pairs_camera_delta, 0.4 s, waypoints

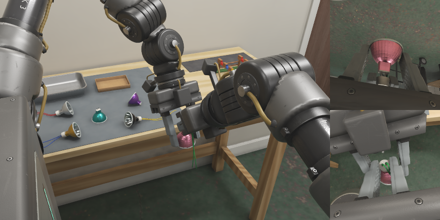R 49 31 673, -37 24 90, 86 -28 43, 16. L 46 63 697, 25 96 13, 86 -28 43, 49. Camera 584, 1 -83 -55

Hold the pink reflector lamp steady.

R: position x=+0 y=+9 z=+4 rotation rx=-0.1 ry=+0.0 rz=+0.0 grip=-16 | L: position x=+0 y=+0 z=-1 grip=-9
